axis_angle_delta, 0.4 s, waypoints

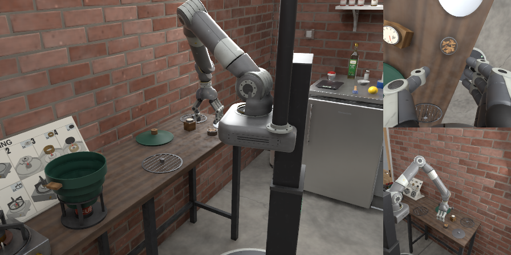R 361 -361 114, -6 1 -100, -100 4 6, 81, tips 0 -53 176, 30 52 178, 0 51 178, -30 51 178. Camera -157 1295 762, 32 -87 -37, -94 -34 -2

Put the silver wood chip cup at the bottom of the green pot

position: -0.7 -5.1 -4.9; rotation: -0.07 -0.39 -0.92 7.7; gripper: 8.2; thumb: 0.0 0.0 0.0; index: 0.0 0.0 0.0; middle: 0.0 0.1 0.0; ring: 0.0 0.0 0.0
